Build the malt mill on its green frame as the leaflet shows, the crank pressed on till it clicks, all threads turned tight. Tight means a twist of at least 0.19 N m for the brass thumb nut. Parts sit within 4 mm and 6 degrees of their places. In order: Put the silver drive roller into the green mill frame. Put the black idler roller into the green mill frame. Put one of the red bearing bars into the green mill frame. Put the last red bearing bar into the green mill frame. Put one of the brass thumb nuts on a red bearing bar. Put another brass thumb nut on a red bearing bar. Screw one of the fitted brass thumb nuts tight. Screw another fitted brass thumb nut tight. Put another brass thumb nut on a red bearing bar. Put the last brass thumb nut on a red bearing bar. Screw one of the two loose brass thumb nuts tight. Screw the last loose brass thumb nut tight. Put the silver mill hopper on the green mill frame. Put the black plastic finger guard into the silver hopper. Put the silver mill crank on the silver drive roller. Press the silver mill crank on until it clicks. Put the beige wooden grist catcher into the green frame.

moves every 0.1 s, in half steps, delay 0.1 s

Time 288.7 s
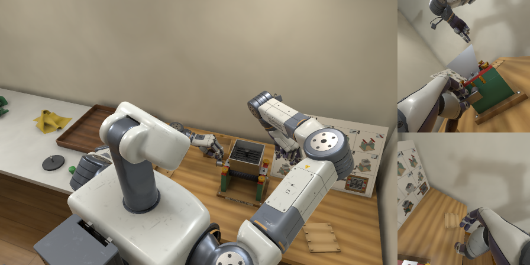C538 R566686445500600500583500444035t515522625i524572625m506572626r490541566l479539560e567623382 L511734499562575480429566525001t516459623i525443626m506444627r490457556l478458551e406698466

L503498497496502490500
Lt507468483i495523489m498524485
hold
hold
Lt501500500i502493500m501492499l501500500
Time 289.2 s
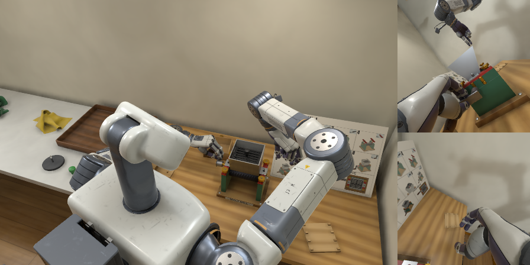C538 R566686445500600500583500444035t515522625i524572625m506572626r490541566l479539560e567623382 L511734499565573478431568524001t515459623i522442626m507443627r490457556l478458551e407699465

hold
L506496497499500499500i503493500m500492499
Lt500499499i503491500m500491499
L501502499t500498499i501494501m500493501
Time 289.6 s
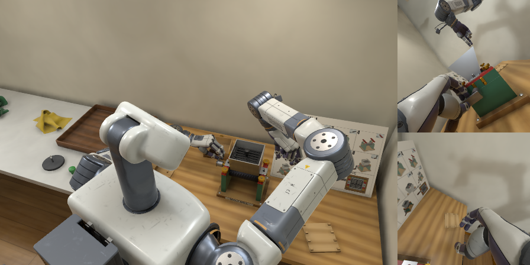C538 R567686445500600500583500444035t515522625i524572625m506572626r490541566l479539560e567623382 L511734499565572478432569524011t515461624i525435626m507435626r490457556l479458551e407699465

Li498497501m499496501
Li496499500m498499500
Li496499499m498500499
Lm498500499
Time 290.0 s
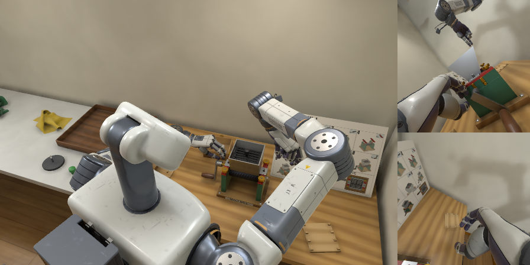C538 R566686445500600500583500444035t515522625i524572625m506572626r490541566l479539560e567623382 L511734499566572478432569524014t515459623i523430627m506429627r490457556l479458551e407699465

Li499499499
Lm499499499
hold
hold
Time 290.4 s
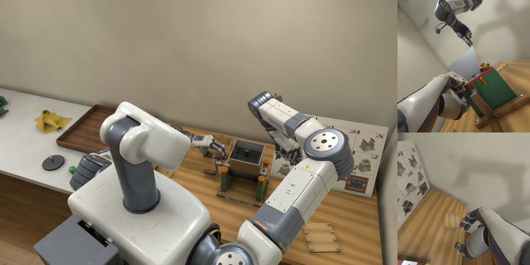C538 R566686445500600500583500444035t515522625i524572625m506572626r490541566l479539560e567623382 L511734499565572478432569524015t515459623i521429626m504429626r490457556l479458551e407699465

hold
hold
hold
L500498500t500512502i502505500m502505500r500503511l500503509
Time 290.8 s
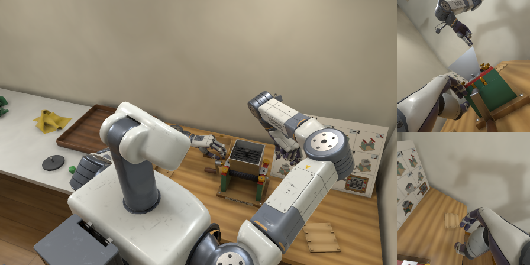C538 R567686445500600500583500444035t515522625i524572625m506572626r490541566l479539560e567623382 L511734499565572478432569524015t515459623i521429626m504428625r490457556l479458551e407699465

L499494499500502500500
L497490497499504499500i502505500m502505500
L496490499499504499500t500502500i500501500m501500500r500500502
L497490500499504499500t500501500i500502500m500502500
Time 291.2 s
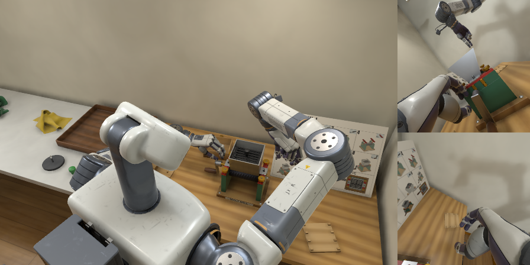C538 R567686445500600500583500444035t515522625i524572625m506572626r490541566l479539560e567623382 L511732499565572476433570525021t515470625i524434626m506434625r490460566l478461559e407699465

L497492497499504499500m500502500
L497492494
L496496493499502499500
L495498491
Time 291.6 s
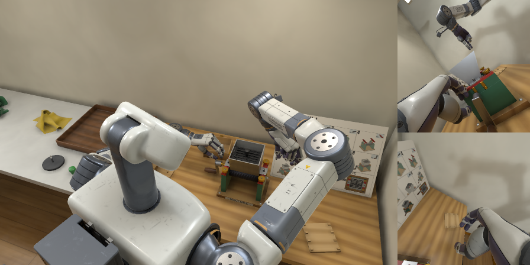C538 R567686445500600500583500444035t515522625i524572625m506572626r490541566l479539560e567623382 L510731498566571474434570526020t515470625i524436626m506435625r490460566l478461560e407698465

L496500490
L496500490e486496500
L496500490e486496500
L495500489e487498498
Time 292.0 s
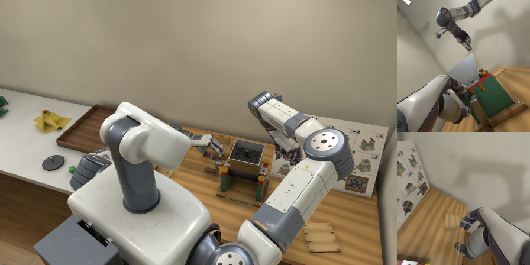C538 R567686445500600500583500444035t515522625i524572625m506572626r490541566l479539560e567623382 L509731496566571474434570526020t515470625i524436626m506435625r490460566l478461560e404698465

L496500487
L496500490
L496500490
L497500489
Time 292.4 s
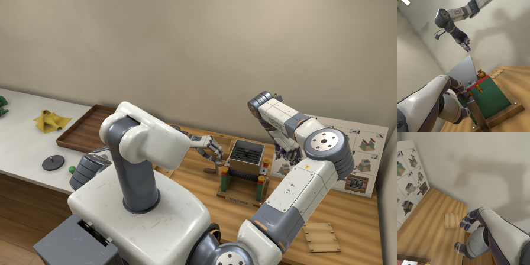C538 R566686445500600500583500444035t515522625i524572625m506572626r490541566l479539560e567623382 L508731494566571474434570526021t514471625i524436626m506435625r490460566l478461560e402698464

L500500489
L503500489
L507500490
L510500493
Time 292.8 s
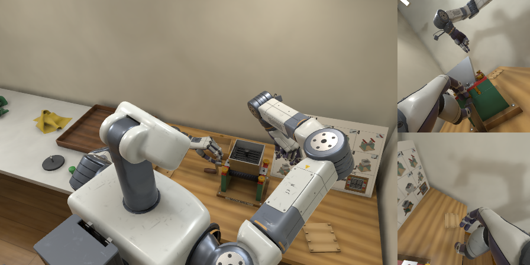C538 R566686445500600500583500444035t515522625i524572625m506572626r490541566l479539560e567623382 L508731492566571474434570526022t514473625i524436626m506435625r490460566l478461560e401699464

L513500493t502497499
L516502493
L516502493t503496499
L516500493
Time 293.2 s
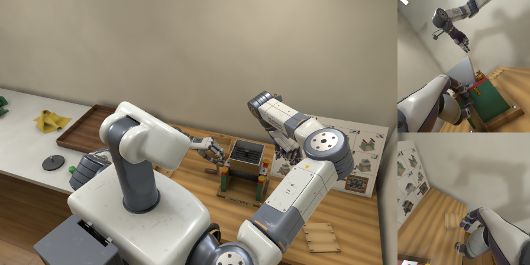C538 R566686445500600500583500444035t515522625i524572625m506572626r490541566l479539560e567623382 L510731491566571474434570525023t515474624i524436626m506435625r490460566l478461560e402699464

L517502492t502494499
L520502489t502493499
L521504488t502491499
L526504486t502490499
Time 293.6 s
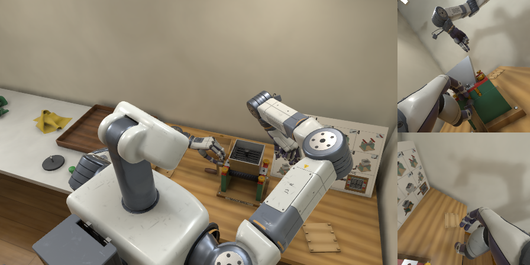C538 R566686445500600500583500444035t515522625i524572625m506572626r490541566l479539560e567623382 L511730491565572475433570526026t515477625i524436626m506435625r490460566l478461560e402699464

L527504485t502488499
L531506484t502485498
L533508482t502483498
L506502500500500500500t502480497
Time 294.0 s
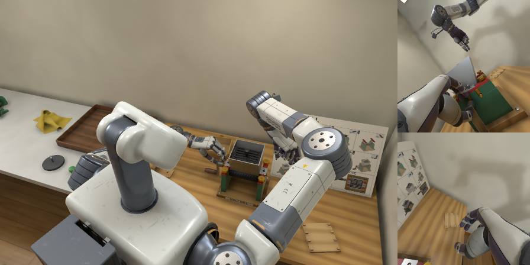C538 R565685445501600500583500444035t515522625i524572625m506572626r490541566l479539560e567623382 L512730491565572475432569525030t515480625i524436626m506435625r490460566l478461560e403698464

L504502499500500500500t502478496
Lt502478496
Lt501480495
Lt501479495
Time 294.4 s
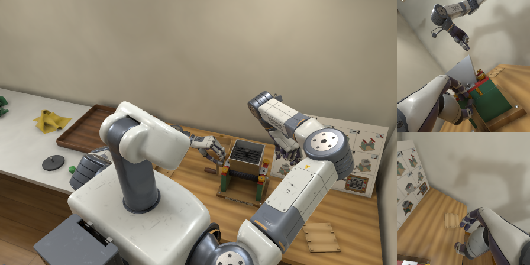C538 R566686445500600500583500443035t515522625i524572625m506572626r490541566l479539560e568623382 L511730492564573476431568526024t516475625i524436626m506435625r490460566l478461560e402698464

Lt501479495
L516498493t501479494
L517498492t501478494
L523498489
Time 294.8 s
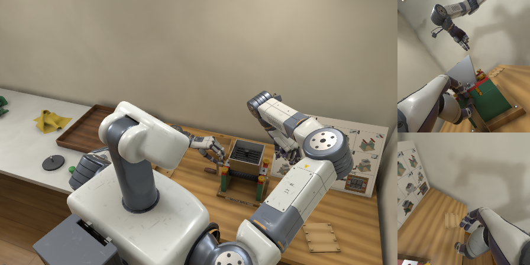C538 R566686445500600500583500444035t515522625i524572625m506572626r490541566l479539560e567623382 L511730492564573476431568525023t516473625i524436626m506435625r490460566l478461560e402698464

L526498486499502496500t501478494
L530498485t501477493
L533498482t501477493
L536500482499502496500t501475493
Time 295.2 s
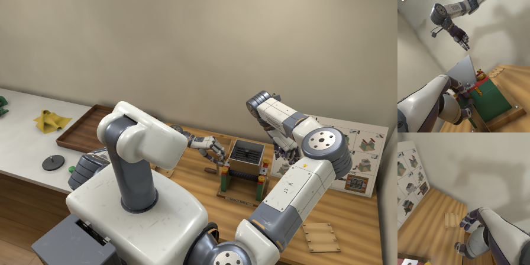C538 R565686445501600500583500444035t515522625i524572625m506572626r490541566l479539560e567623382 L511730492564573476432568525025t515476625i524436626m506435625r490460566l478461560e403698464

L537502481497502494500t501473492
L539502480t501471492
L543504478t501470491
L546504475499504493500t501468491
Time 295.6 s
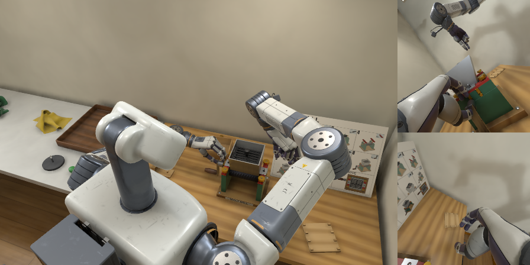C538 R565685445501600500583499444035t515522625i524572625m506572626r490541566l479539560e567623382 L512730491564573476431568525028t515478625i524436626m506435625r490460566l478461560e403699464

L507502499500500500500t501466490
Lt501464489
L514500497499500499500t502467489
hold
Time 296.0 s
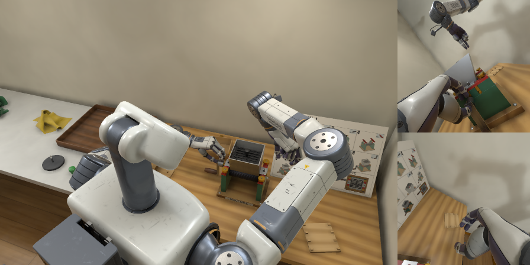C538 R567686445500600500582500443035t515522625i524572625m506572626r490541566l479539560e568623382 L511731492562575476430566525019t516470624i524436626m506435625r490460566l478461560e402698464

hold
Lt501473490
L520492492
L511492492499502493500t501474490
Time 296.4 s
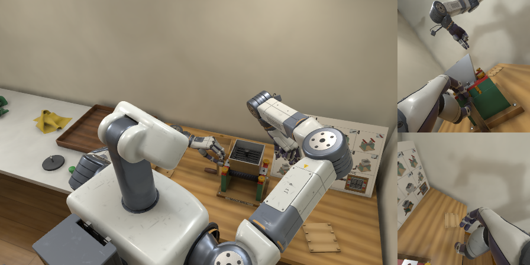C538 R566686445500600500583500444035t515522625i524572625m506572626r490541566l479539560e567623382 L511731492562575476430567525019t515469624i524436626m506435625r490460566l478461560e402698464

L503492494497502489500
L497494494497502489500t501475490
L496492496499502490500t502478491
L499492496499502493500t503482493
